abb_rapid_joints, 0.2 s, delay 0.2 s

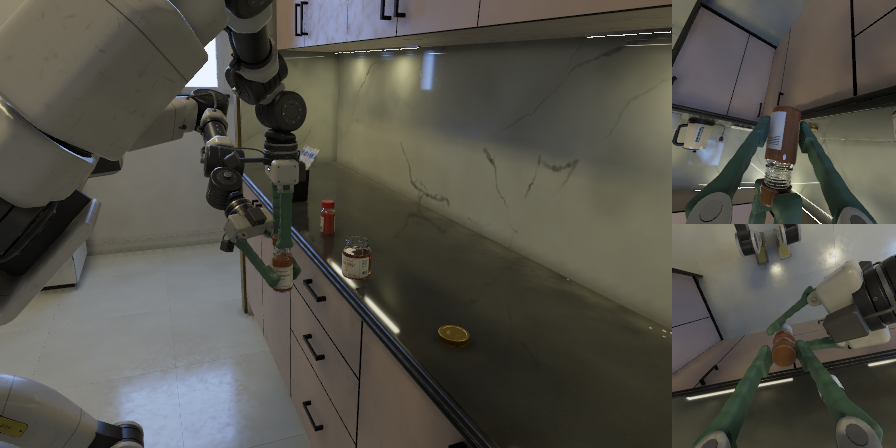R joints 170 -1 -122 105 -47 37 -159, 492 -7 155, 0 0 -100, 6 100 0, 37. L joints -50 143 64 133 -15 -29 98, 493 -9 73, 35 -74 -58, 90 43 0, 40. Torso joints 352. Camera 263 -875 477, 35 88 -31, 93 -36 3
T_ROB_R: MoveAbsJ [169.6,-1.4,-121.6,104.6,-46.5,37.0,-159.1], vmax, fine, tool0;
T_ROB_R: g_MoveTo 37.0;
T_ROB_L: MoveAbsJ [-49.7,143.0,64.2,133.2,-14.8,-29.2,98.0], vmax, fine, tool0;
T_ROB_L: g_MoveTo 40.0;
Set_torso [352.0];

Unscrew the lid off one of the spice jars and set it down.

T_ROB_R: MoveAbsJ [169.6,0.7,-119.1,103.2,-51.3,38.8,-162.5], vmax, fine, tool0;
T_ROB_R: g_MoveTo 27.7;
T_ROB_L: MoveAbsJ [-49.8,142.2,64.0,133.0,-14.6,-28.4,97.3], vmax, fine, tool0;
T_ROB_L: g_MoveTo 31.1;
